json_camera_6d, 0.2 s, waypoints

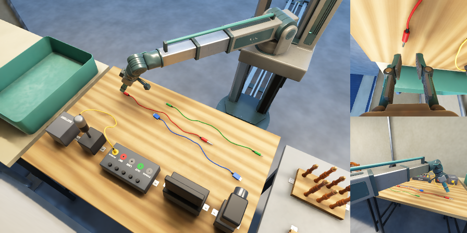R -257 -152 1161, -42 30 86, -35 82 -46, 28. Base. Camera 954, -1 -56 -83
{"arm": {"position": [-0.257, -0.152, 1.161], "rotation": [0.837, 0.490, 0.244, -0.346, 0.819, -0.457], "gripper": 0.028}, "base": [0.000, 0.000, 0.000]}

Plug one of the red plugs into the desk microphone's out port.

{"arm": {"position": [-0.259, -0.153, 1.178], "rotation": [0.779, 0.618, 0.105, -0.510, 0.723, -0.465], "gripper": 0.028}, "base": [0.000, 0.000, 0.000]}
